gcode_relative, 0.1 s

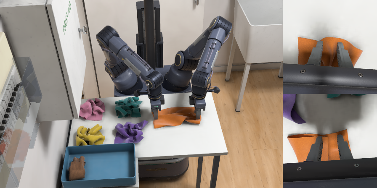R 432 -1 895, 1 1 -100, -100 -3 -1, 29. L 445 208 895, 0 -1 -100, 100 4 0, 28. Base. Camera 1709 -53 2169, -75 -1 -66, 3 100 -5

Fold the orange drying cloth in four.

T1 G91 G1 X-2.4 Y-1.0 Z-0.2 A0.0 B-0.2 C0.0 S35.9
T2 G91 G1 X-2.0 Y0.3 Z-0.1 A0.0 B0.0 C0.0 S35.9
